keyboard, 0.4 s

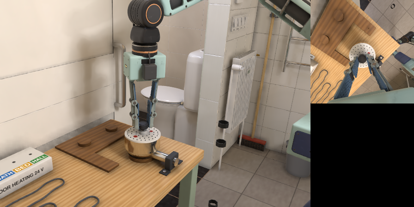R -21 341 748, 0 100 0, 94 0 34, 27. Camera 454, 1 36 93, 100 -4 0

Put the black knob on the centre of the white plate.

> r1 w1 e48 x26
